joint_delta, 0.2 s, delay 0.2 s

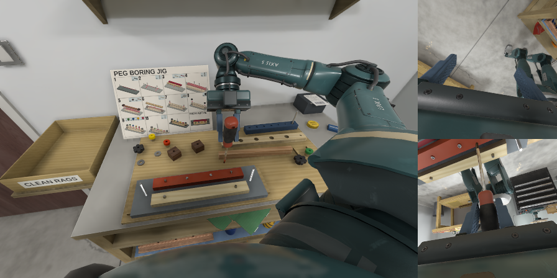R joints 92 68 -86 103 -48 108 -104, 328 -280 217, -55 37 -75, -55 -84 -2, 30. L joints 47 114 -32 108 111 -101 4, 271 514 289, 0 0 -100, 0 -100 0, 110. Torso joints 426. Base. Head -36 42. Camera 97 -49 501, 60 -44 -67, -59 -81 0

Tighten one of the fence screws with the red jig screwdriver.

R466354464367536555412470 L500501500500501500500500 B500500500
